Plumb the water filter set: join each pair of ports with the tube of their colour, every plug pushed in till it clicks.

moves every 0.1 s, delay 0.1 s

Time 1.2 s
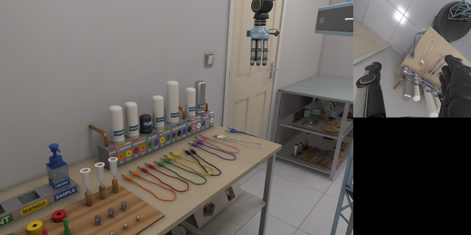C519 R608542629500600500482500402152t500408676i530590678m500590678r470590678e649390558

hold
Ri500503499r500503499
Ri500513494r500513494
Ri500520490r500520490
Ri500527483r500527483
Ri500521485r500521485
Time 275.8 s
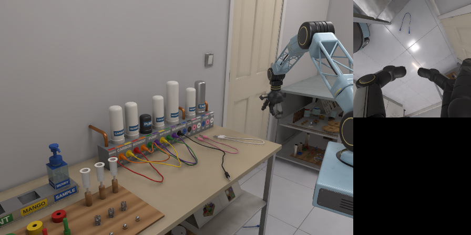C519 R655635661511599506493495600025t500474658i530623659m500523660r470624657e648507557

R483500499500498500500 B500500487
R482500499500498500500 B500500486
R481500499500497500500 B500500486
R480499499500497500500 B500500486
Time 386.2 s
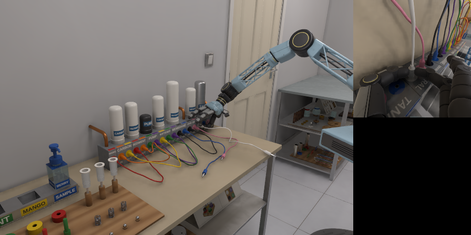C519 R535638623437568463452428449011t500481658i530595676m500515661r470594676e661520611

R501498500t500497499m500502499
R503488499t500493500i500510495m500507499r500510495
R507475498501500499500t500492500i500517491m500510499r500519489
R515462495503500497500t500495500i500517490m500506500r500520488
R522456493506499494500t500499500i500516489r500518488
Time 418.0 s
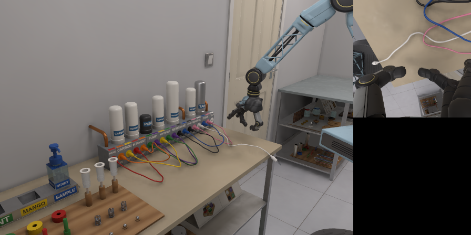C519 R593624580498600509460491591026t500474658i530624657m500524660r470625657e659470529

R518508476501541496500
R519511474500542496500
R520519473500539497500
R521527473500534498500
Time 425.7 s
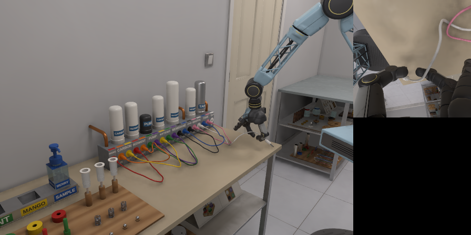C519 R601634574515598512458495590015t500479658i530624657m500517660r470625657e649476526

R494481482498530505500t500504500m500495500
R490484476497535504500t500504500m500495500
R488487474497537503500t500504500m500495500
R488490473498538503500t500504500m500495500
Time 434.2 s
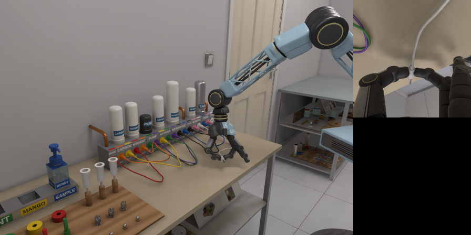C519 R552639525507598482598496520007t500482656i530608670m500512659r470601673e628498499

R535484519501460502500
R535484520501460501500i500498501r500496501
R535485519501460501500i500495503r500498501
R534485521501460502500e525477511
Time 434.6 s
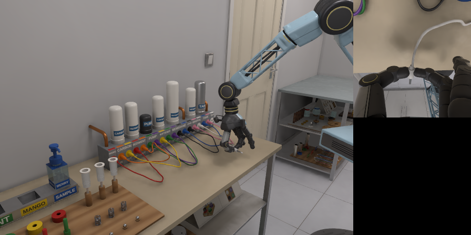C519 R567632534512599489571499571007t500482656i530606671m500512659r470596676e637487505

R532486523501459502500
R528487526501459501500
R522489531501459501500
R517491534502459501500
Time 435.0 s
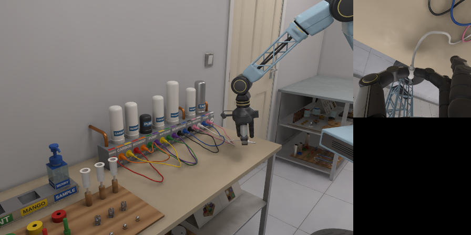C519 R581626544512599498518500598007t500482656i530602673m500512659r470595676e648477511

R516492536502458501500
R515492536502459501500
R515492536501460502500
R515492535500460502500
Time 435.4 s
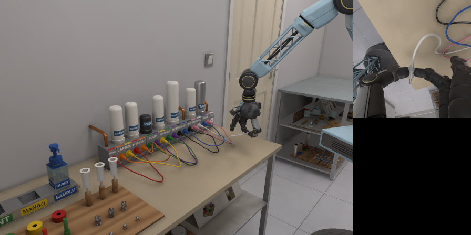C519 R587623559508599507458497591007t500482656i530602674m500512659r470595676e656472521

R514493534500462502500
R514493533500464502500
R511494531501466502500
R509496531501468503500
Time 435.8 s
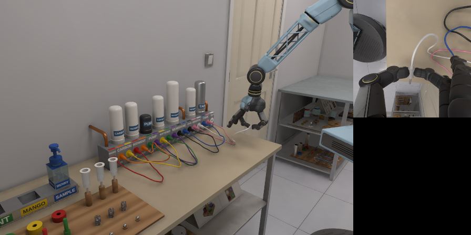C519 R593620573500600510416495554007t500482656i530602674m500512659r470595676e665467531

R505498531501469503500
R500501531501472504500e508500523
R494504531502475506500e504503524
R490507530503477507500e502505524
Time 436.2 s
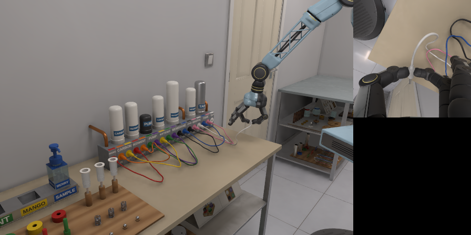C519 R595619586491599509401490512007t500482656i530602674m500512659r470595676e671466541

R489508530502479507500e500507525
R489508529501480508500e500508528
R488508529501481508500e502509532
R489508529501481508500e504511537
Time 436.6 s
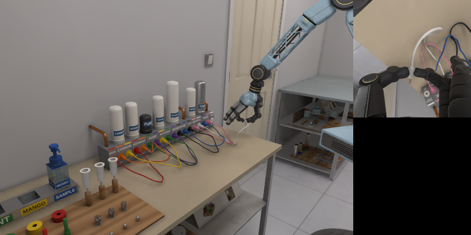C519 R590622599478597507404480480007t500482656i530602674m500512659r470595676e671469552

R488508529500481508500e506513540
R488507529499481508500e508515542
R487504530498481509500e510517544
R486500532497481510500e511519545
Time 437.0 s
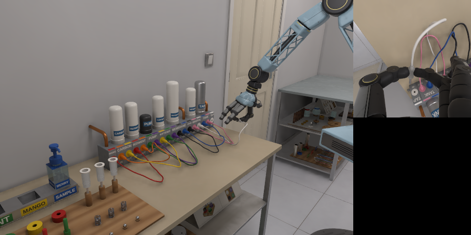C519 R585625611467594500416471455007t500482656i530602674m500512659r470595676e672474568

R484499534495482512500e509523546
R480502535490486515500e506532551
R475506535485490517500e502542556
R474514532485494517500e494547551
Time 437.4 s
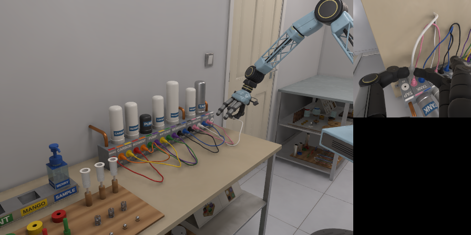C519 R577625624454587483436454439007t500482656i530602674m500512659r470595676e675484587

R476524527487498515500e490549545
R479528521490500511500t500522485i500499500m500467476e492547539
R483525517493500507500e495540531
R489517511496500505500i500498501e497528520
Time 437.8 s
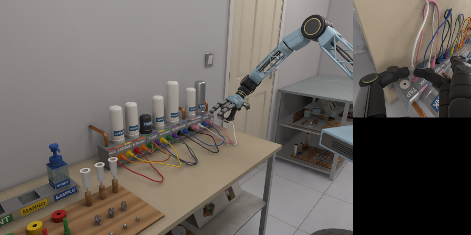C519 R567633636440572465450432446007t500482656i530601674m500512659r470595676e672504606

R495508504t500521486i500496502m500468477r500499500e499513510
Rt500519488m500471480
Rt500516490i500495502m500475484r500495502
Rt500513493i500494502m500480489r500493503
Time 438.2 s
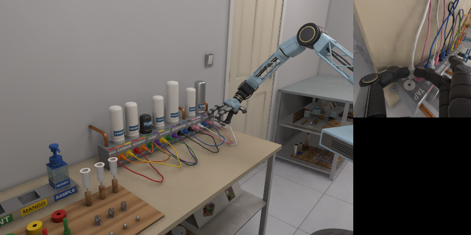C519 R564638639437568463453428449007t500482656i530598675m500513659r470594676e671511611

Rt500510494m500484492r500496502
R500500500i500497501r500501500
R498500502499499500500i500500499r500504498
R497501504499497499500
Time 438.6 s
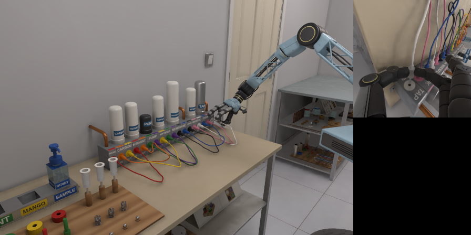C519 R564638639437568463453428449008t500482657i530592677m500513660r470589679e671511611

R496502504i500502499r500503499
R496501503
R496500502
R496500503
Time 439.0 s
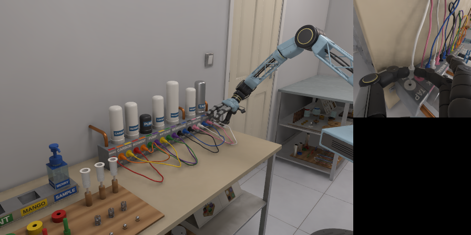C519 R562638640439568460454428448008t500482657i530593676m500513660r470594677e669513612

R495500504
R495500506
R494500506
R494500506
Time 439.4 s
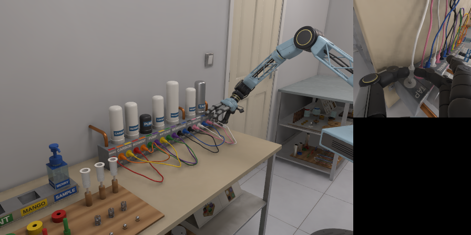C519 R560638642438568460454428448008t500482657i530594676m500513660r470594677e668515612

R495500505t500511494i500501500m500481489r500501499
R496500505t500513492m500478486
R497500503t500516491m500474483
R497499503t500518489m500471480
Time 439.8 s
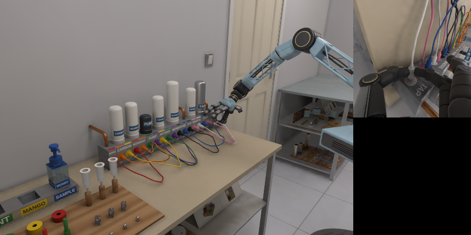C519 R559638644438568460454428448008t500482656i530595676m500513660r470594676e667516613

R496500503t500520487m500469476
R496499504t500522485m500466473
R494499506
R493499507m500466474
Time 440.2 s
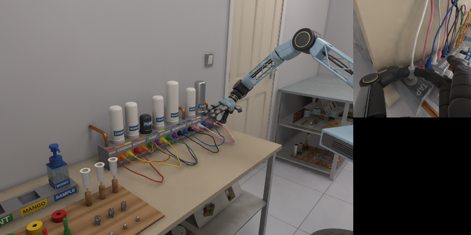C519 R558638644438568460454428448007t500482656i530595676m500513660r470595676e666517613

R491499508t500521487m500466473
R490499509
R493500507
R494500506
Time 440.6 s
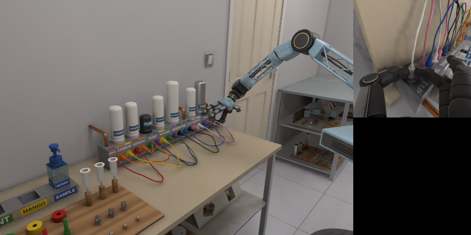C519 R556638646439568460454428448007t500482656i530595676m500513659r470595676e665519613

R496500504
R497499502
R498500502
hold
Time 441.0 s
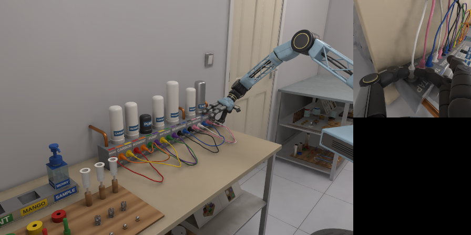C519 R556638646438568460455428447007t500482657i530595676m500513659r470595676e665519613

hold
R499500500
R501500499t500516490m500473481
Rt500506497m500489495
R500500500t500499500m500499500
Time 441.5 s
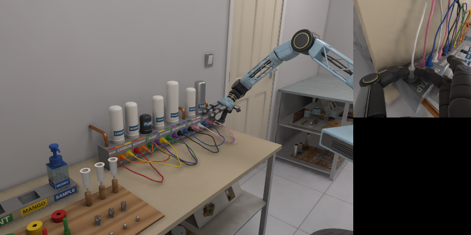C519 R556638646438568461454428447007t500482657i530595676m500513660r470595676e666518613

Rm500499500
Rm500500499
Rt500499499m500500499
R500498499t500497499m500502499
R503488499t500493500i500510495m500507499r500509496
R507475498500500499500t500491502i500519489m500510500r500513493e505480489
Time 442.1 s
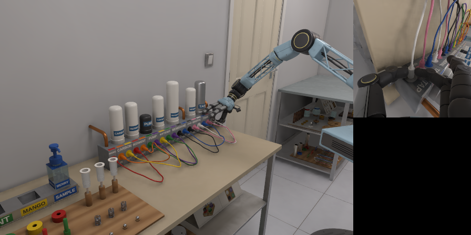C519 R557638646439568460454428447014t500479656i530595676m500516660r470595676e666518613

R515460496503500497500t500492502i500520488m500507501r500522486e507464478
R521453493507500494500t500498501i500518488m500501501r500519487
R527464486513500488500t500498500i500511492m500502500r500515489e511448461
R529482480519500483500t500496500i500507494m500505500e509450457
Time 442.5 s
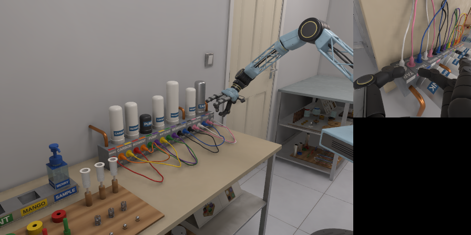C519 R564622644442574466450435443028t500472658i530619662m500523660r470618662e669504605

R530487475520500482500t500492501m500509500r500504497e509453454
R530475472517500484500t500490505i500503497m500511502r500503498e515455454
R530464471514500487500t500489509m500511507e521457454
R529459472512499489500t500489513m500511512e519460451
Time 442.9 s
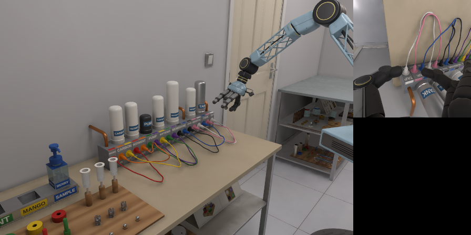C519 R577614634461591488438464430046t500463661i530624657m500533662r470625657e675484587

R526458473509499491500t500490513m500511515
R521465478507500493500t500490509m500510510
R515475485505500494500m500507505
R508487493t500497501
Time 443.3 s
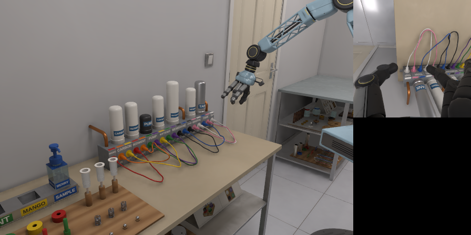C519 R587598624471596500435480426075t500450675i530625657m500548677r470625657e683469567

hold
hold
Rt500500499
Rt500499500
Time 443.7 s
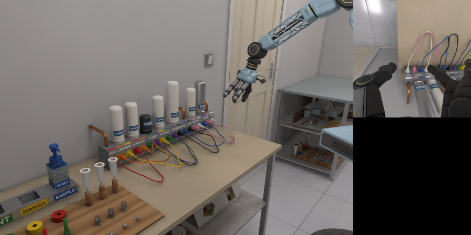C519 R588596623473596500435482426079t500448676i530625657m500550678r470625657e684467563

Rt500499500
hold
hold
hold
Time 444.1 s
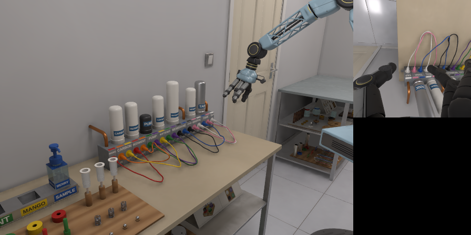C519 R588596623473596500435482426080t500447676i530625657m500550678r470625657e684467563

hold
hold
hold
hold
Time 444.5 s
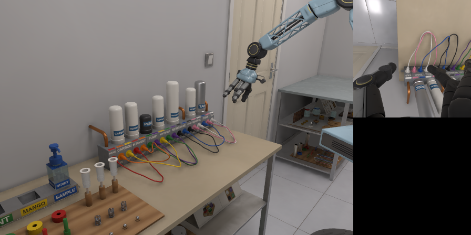C519 R588596623473596500435482426080t500447676i530625657m500550678r470625657e684467563

done
